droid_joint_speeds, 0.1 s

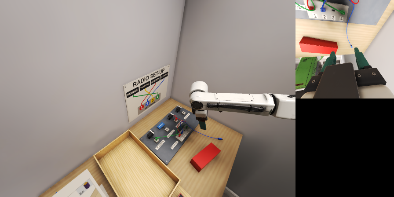R joints 99 80 -110 117 67 -99 4, 574 -387 155, -31 -22 -93, 33 -94 11, 60. Torso joints 519. Base. Head -45 38. Camera 504 134 654, 56 -55 -61, -70 -71 0

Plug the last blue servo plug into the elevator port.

[-0.58, 0.01, -0.66, -0.71, -0.10, -0.32, -0.33, 0.36, -0.006, 0.000, 0.000, 0.00, 0.00, 0.00]
